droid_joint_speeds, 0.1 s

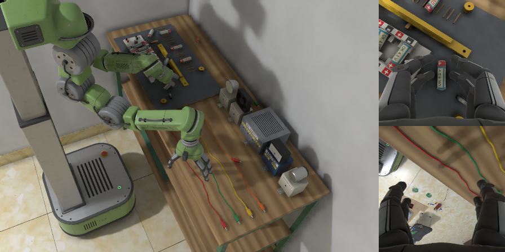R joints 52 -14 65 67 115 148 117, 331 -540 91, 0 -11 -99, 63 -77 9, 126, tips 18 -74 147, 18 74 147, -18 74 147, -18 -74 147. L joints -50 -4 46 65 101 122 -60, 486 -52 53, 51 32 -80, 52 -86 -1, 30, tips 18 23 147, 18 -23 147, -18 -22 146, -18 23 147. Torso joints 734. Base. Camera -49 -1109 1206, 33 52 -78, 88 -47 6

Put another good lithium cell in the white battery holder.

[0.00, 0.00, 0.00, 0.00, 0.00, 0.00, 0.00, 0.00, 0.000, 0.000, 0.000, 0.000, 0.000, 0.000, 0.000, 0.000, 0.000, 0.000, 0.000, 0.000, -0.01, 0.00, -0.10, 0.00, 0.07, -0.11, 0.13, 0.76, 0.000, 0.000, 0.000, 0.000, 0.000, 0.000, 0.000, 0.000, 0.000, 0.000, 0.000, 0.000, 0.000, 0.000, 0.000, 0.00]
